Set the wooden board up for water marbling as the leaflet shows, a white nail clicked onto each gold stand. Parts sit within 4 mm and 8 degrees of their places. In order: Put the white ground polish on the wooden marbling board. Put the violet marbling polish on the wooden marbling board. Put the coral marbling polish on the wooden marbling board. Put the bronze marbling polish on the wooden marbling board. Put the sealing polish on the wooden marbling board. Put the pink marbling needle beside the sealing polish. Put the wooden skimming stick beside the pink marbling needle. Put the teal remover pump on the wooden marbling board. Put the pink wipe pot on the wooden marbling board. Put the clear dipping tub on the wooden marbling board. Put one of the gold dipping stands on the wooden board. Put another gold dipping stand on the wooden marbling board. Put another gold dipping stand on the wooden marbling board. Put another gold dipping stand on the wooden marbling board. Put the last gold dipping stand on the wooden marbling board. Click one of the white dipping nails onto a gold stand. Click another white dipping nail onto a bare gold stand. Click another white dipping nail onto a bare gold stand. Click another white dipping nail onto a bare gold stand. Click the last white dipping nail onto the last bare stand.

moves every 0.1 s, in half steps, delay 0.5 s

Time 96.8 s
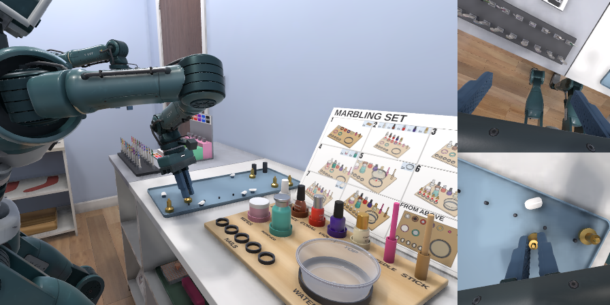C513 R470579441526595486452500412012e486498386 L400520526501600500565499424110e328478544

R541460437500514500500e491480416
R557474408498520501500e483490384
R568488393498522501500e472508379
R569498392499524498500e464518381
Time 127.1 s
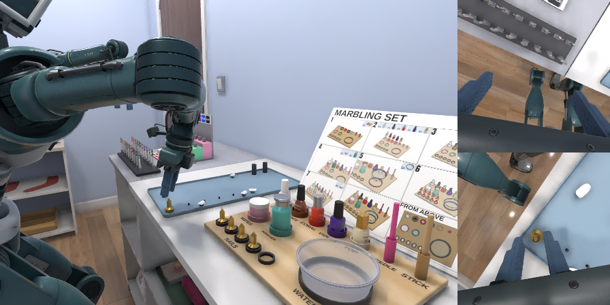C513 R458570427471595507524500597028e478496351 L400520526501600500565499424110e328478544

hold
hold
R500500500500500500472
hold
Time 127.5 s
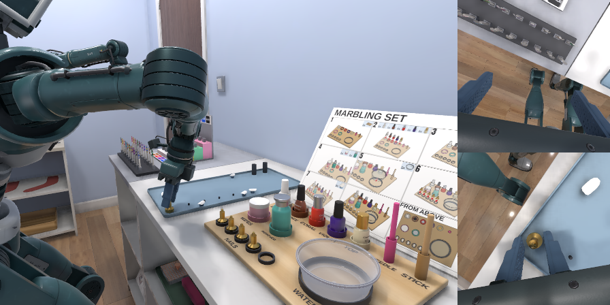C513 R458579427471595506523501597028e480499353 L400520526501600500565499424110e328478544

hold
hold
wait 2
R503488496
R506468494500504500500
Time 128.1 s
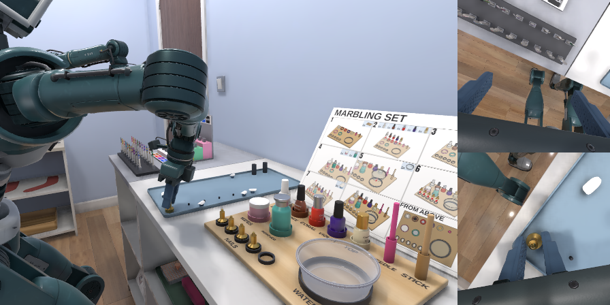C513 R458579427471595507523500597018e480500353 L400520526501600500565499424110e328478544

R519452481500514500500
R540446456500528500500
R561452436500540500500
R572464423500548500500
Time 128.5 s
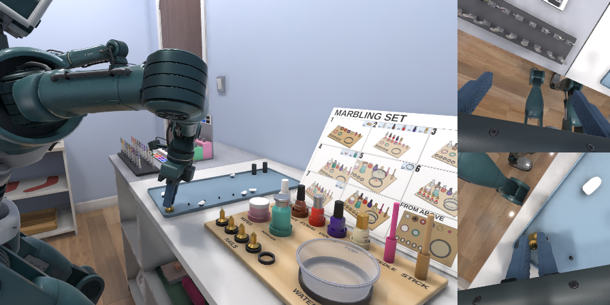C513 R458579427471595507523500597011e480500353 L400520526501600500565499424110e328478544

R576472421500552500500
R580474416498554501500
R578478417498552501500
R579478419500554500500e448530462
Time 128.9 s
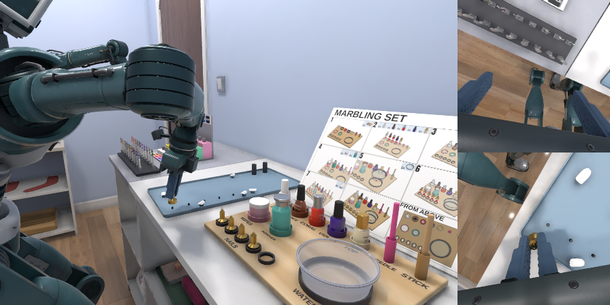C513 R462570423472595510534500594011e475500344 L400520527501600500565499424110e328478544

R581480418500554500500e458530473
R580484416498554501500
R582492415498554501500
R582502415500554500500
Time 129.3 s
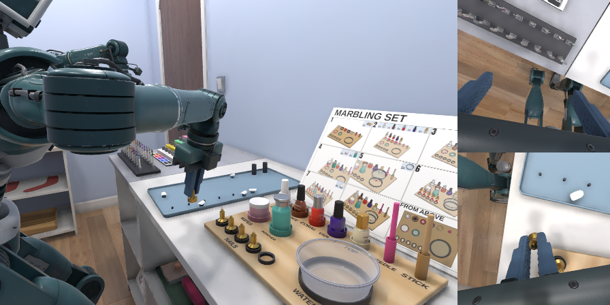C513 R478563406477595520566500575011e460507326 L400520526501600500565499424110e328478544

R577520423500550500500e491508496
R568540432499544498500e495510498
R552556449499534498500
R531560472499518498500
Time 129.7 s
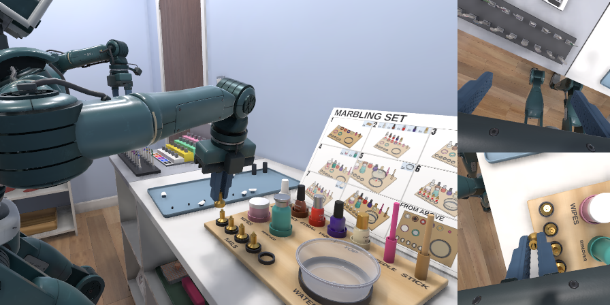C513 R495559388486595528590501544011e450512320 L400520526501600500565499424110e328478544

R513548491499508498500
hold
R502504499
hold
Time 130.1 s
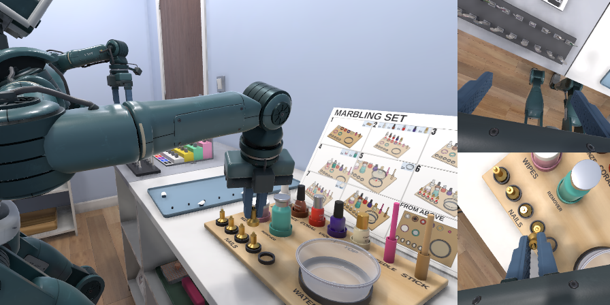C513 R511563371496595531600501509011e447514318 L400520526501600500565499424110e328478544

hold
R500508500498500501500
R502516499496500500500
R502520499
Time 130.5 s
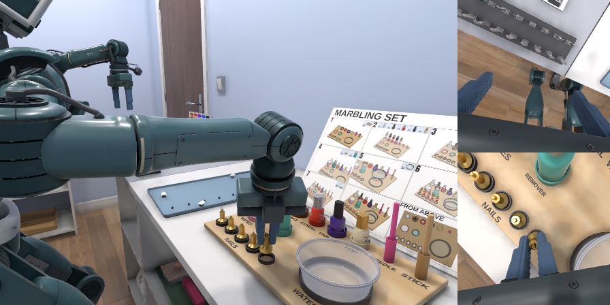C513 R515572367500595531600500499011e447513318 L400520526501600500565499424110e328478544

R500522500
R500514500
hold
hold
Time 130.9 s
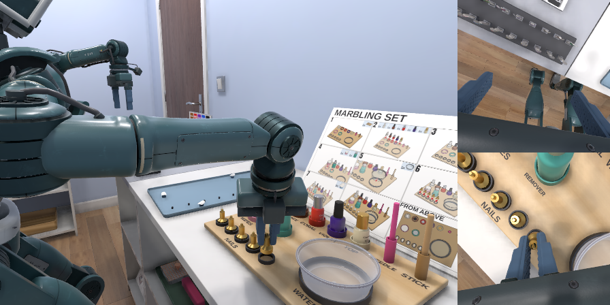C513 R515572367500595530600500499011e448513318 L400520526501600500565499424110e328478544

R500500500
R500500500500500500517
hold
hold
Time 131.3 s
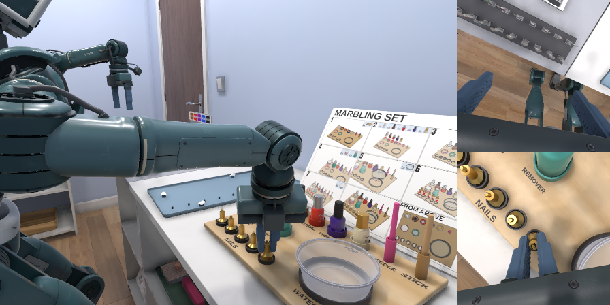C513 R515576367500596529600500499011e448513319 L400520526501600500565499424110e328478544

hold
R500496500
R499472503
R493446508
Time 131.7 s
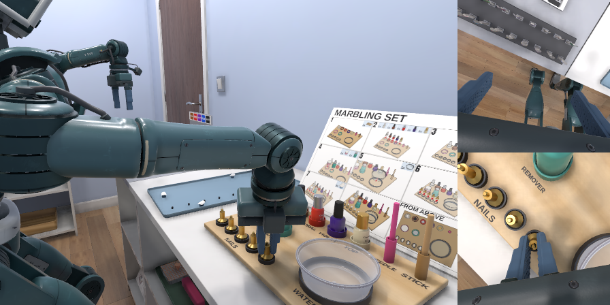C513 R515577367500596529600500499015e449513319 L400520526501600500565499424110e328478544

R474440532497498499500e494504497
R455452556493494499500e497506499
R440474578491492500500e506500503
R430492590491492500500e516492509
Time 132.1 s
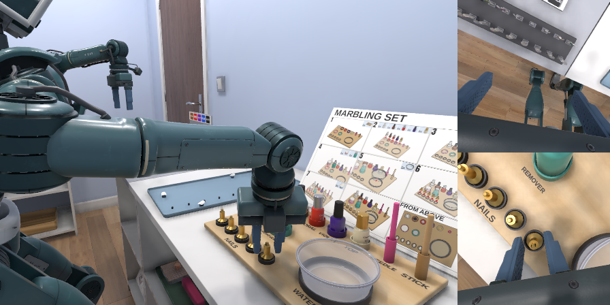C513 R515576367500596529600501499028e449513319 L400520526501600500565499424110e328478544

R427506596491492500500
R427512596490492498500
R425516597490492498500
R425516597493492499500
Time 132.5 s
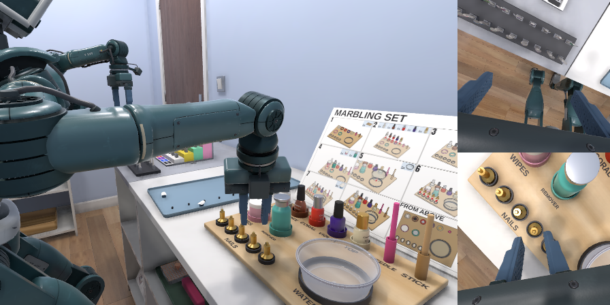C513 R509564376499597526600500502028e447513318 L400520526501600500565499424110e328478544

R425516597493490499500
R426516599493490499500
R424516600491492500500e583458603
R426516599491492500500e580458623
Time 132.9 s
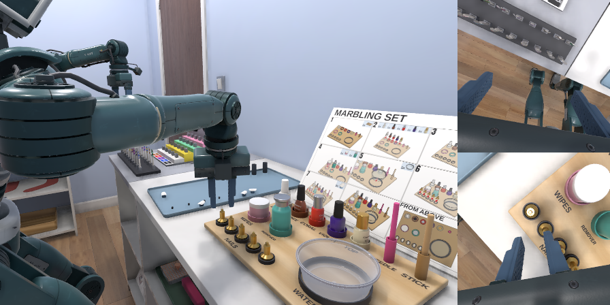C513 R493566397499598518600500508028e453510321 L400520526501600500565499424110e328478544

R426514599492492498500e569462638
R426516599492492498500e556472651
R428514595493492499500e537482650
R431514591493492499500e523490644
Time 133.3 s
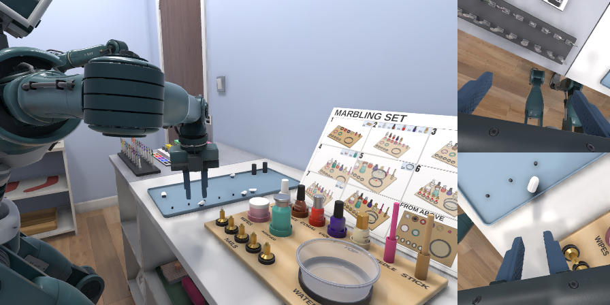C513 R476569418498599512599500515028e468503335 L400520526501600500565499424110e328478544

R445518570495494498500e510500615
R463520549497496499500e501506579
R481514524
R495506507
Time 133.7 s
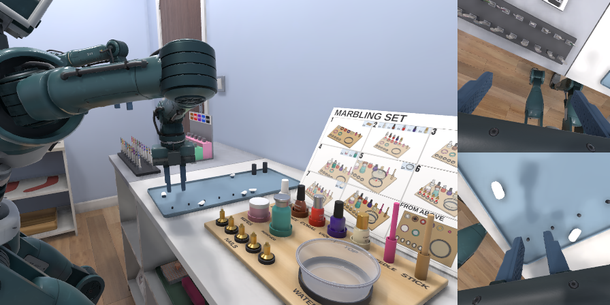C513 R460573438499600504598500521028e483495364 L400520526501600500565499424110e328478544

R501500502
hold
hold
hold
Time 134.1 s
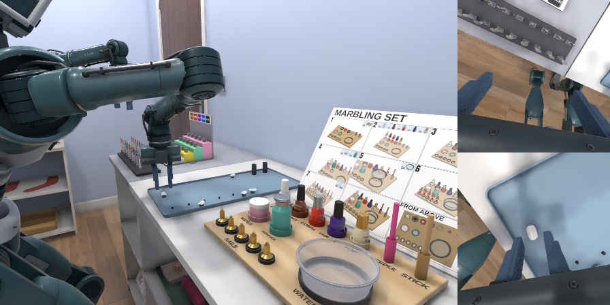C513 R450577452500600500597500525028e486494390 L400520526501600500565499424110e328478544

R501512497500496500497
R501526497500494500497
R501530497
R500524500
R500514500
hold
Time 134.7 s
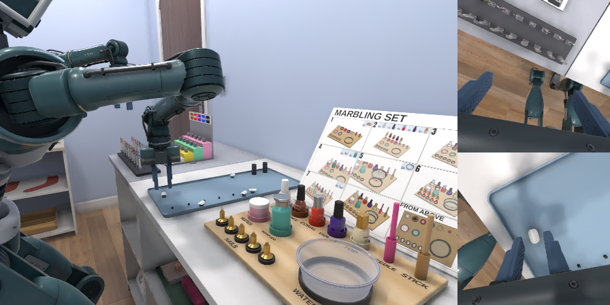C513 R450577452500600500597500525028e486495392 L400520526501600500565499424110e328478544

hold
hold
R500500500500500500475
hold
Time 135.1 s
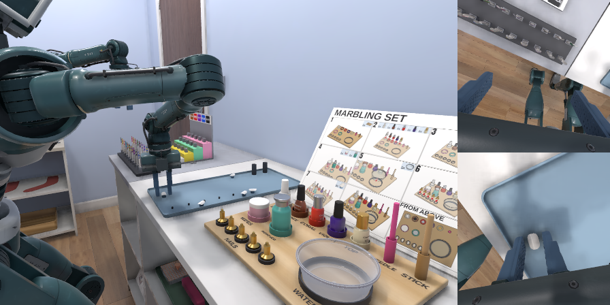C513 R450582452500600500596500528025e486498393 L400520526501600500565499424110e328478544

hold
hold
hold
hold
R504488498500502500500
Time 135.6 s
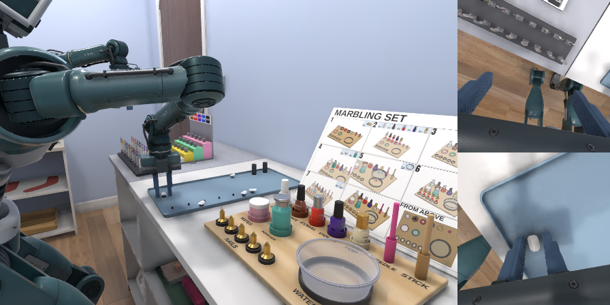C513 R450583452500600500596500528022e486498393 L400520526501600500565499424110e328478544

R506466494500504500500
R518452479500516500500
R540454456500534500500
R557464438500548500500e494482404
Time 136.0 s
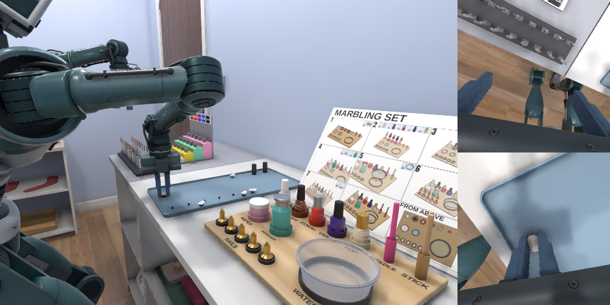C513 R450583452500600500596500528013e486498393 L400520526501600500565499424110e328478544

R562476433500552500500
R564484429500554500500
R562490430498554501500
R564490429498556501500
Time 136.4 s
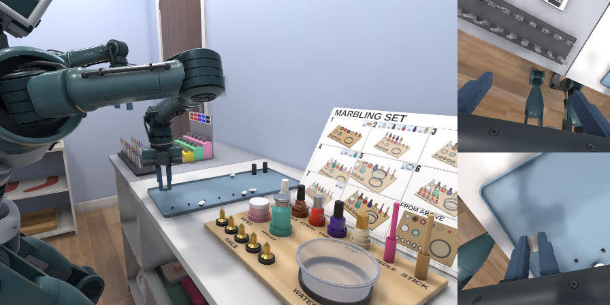C513 R453575449500600500598500519013e486495388 L400520526501600500565499424110e328478544

R563490432499554498500
R566490428499554498500
R566490428500554500500
R564490429500556500500
